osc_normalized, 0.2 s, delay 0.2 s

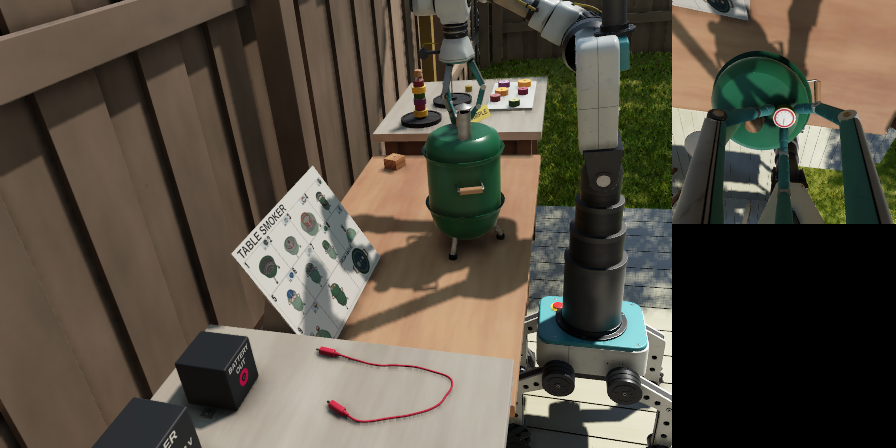R 354 61 1068, 0 0 -100, -38 -93 0, 33, tips 0 -22 200, 20 12 199, -20 12 199. Base. Camera 124 1516 1578, 35 -81 -47, -94 -32 -14

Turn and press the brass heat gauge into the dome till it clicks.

[0.000, 0.000, 0.000, 0.000, 0.000, 0.000, 0.85, 0.000, 0.111, -0.049, -0.132, -0.074, -0.077, 0.129, -0.076, -0.072, 0.000, 0.000, 0.000]
